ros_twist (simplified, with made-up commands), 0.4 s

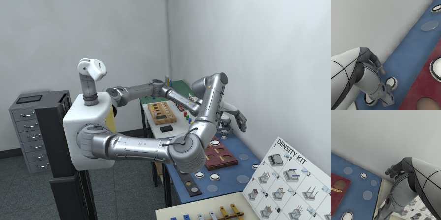R 647 -115 274, 0 0 -100, 100 0 0, 104, tips 9 -10 133, 25 112 135, 7 113 135, -11 113 131. L 739 265 30, 4 -1 -100, -96 27 -5, 15, tips 16 -27 121, 18 -70 122, 7 -47 79, -11 -44 70. Base. Camera 335 -1167 851, 4 91 -40, 100 -7 -6

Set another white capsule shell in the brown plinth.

right_twist: {linear: {x: 0.000, y: 0.000, z: 0.000}, angular: {x: 0.00, y: 0.00, z: 0.00}}
right_gripper: {position: 0.104}
right_thumb: {thumb_x: 0.000, thumb_y: 0.000, thumb_z: 0.000}
right_index: {index_x: 0.000, index_y: 0.000, index_z: 0.000}
right_middle: {middle_x: 0.000, middle_y: 0.000, middle_z: 0.000}
right_ring: {ring_x: 0.000, ring_y: 0.000, ring_z: 0.000}
left_twist: {linear: {x: 0.001, y: -0.001, z: -0.031}, angular: {x: 0.00, y: 0.01, z: 0.02}}
left_gripper: {position: 0.015}
left_thumb: {thumb_x: 0.000, thumb_y: 0.002, thumb_z: 0.003}
left_index: {index_x: -0.001, index_y: -0.006, index_z: 0.003}
left_middle: {middle_x: 0.000, middle_y: 0.000, middle_z: 0.004}
left_ring: {ring_x: 0.000, ring_y: 0.000, ring_z: 0.000}
cmd_vel: {linear: {x: 0.000, y: 0.000}, angular: {z: 0.000}}
